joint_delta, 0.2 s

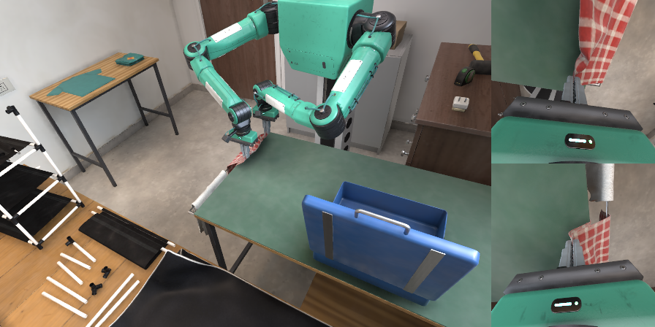R joints 81 21 -107 96 -101 71 -115, 541 -42 808, 0 0 -100, 21 -98 0, 3. L joints 65 6 -99 110 62 -89 118, 351 -86 807, 0 0 -100, 22 -98 0, 2. Torso joints 651. Base. Camera 1196 707 1610, -50 -58 -65, -69 72 -11

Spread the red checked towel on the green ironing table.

R493474501488496501515503 L495526493527490502503498 B500500500
